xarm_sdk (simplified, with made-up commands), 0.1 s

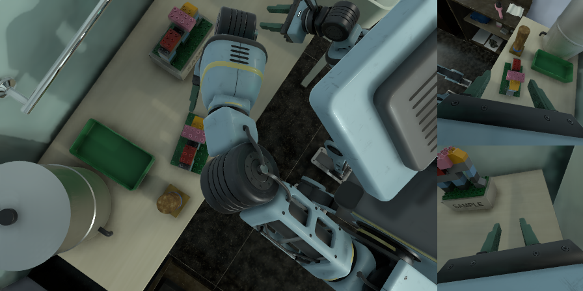R 549 -187 81, 80 15 -58, 18 -98 0, 41. L 515 136 206, -17 68 -71, 97 24 0, 80. Base. Camera 409 249 1014, 6 -7 -100, -83 -56 -1
right.set_servo_cartesian([548.6, -186.6, 80.8, 179.6, -54.2, 10.9])
right.set_gripper_position(313)
left.set_servo_cartesian([515.3, 136.4, 205.8, 179.8, -44.5, 104.3])
left.set_gripper_position(614)
base.move(0.0, 0.0, 0.0)

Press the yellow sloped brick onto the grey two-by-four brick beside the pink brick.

left.set_servo_cartesian([511.8, 132.8, 213.8, 179.9, -44.6, 104.3])
